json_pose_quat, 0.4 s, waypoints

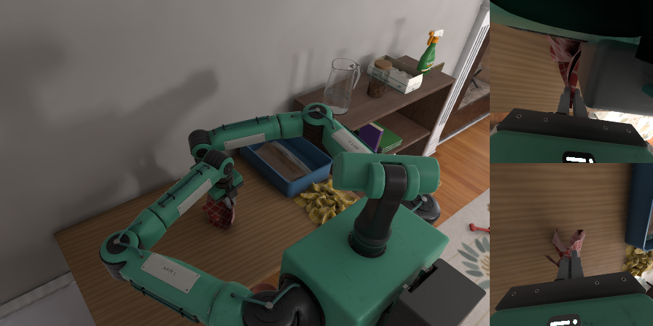R 653 -18 170, 1 -23 -97, 0 -97 23, 3. L 544 -10 170, -1 -24 -97, -1 -97 24, 8. Base. Camera -177 554 1158, 57 -49 -66, -62 -78 4
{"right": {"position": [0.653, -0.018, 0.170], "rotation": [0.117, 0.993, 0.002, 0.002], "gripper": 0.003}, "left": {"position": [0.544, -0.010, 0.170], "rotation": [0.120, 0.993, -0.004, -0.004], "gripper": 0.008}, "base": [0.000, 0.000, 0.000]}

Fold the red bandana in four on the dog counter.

{"right": {"position": [0.654, -0.020, 0.171], "rotation": [0.119, 0.993, 0.002, 0.002], "gripper": 0.000}, "left": {"position": [0.544, -0.010, 0.171], "rotation": [0.121, 0.993, -0.004, -0.001], "gripper": 0.004}}
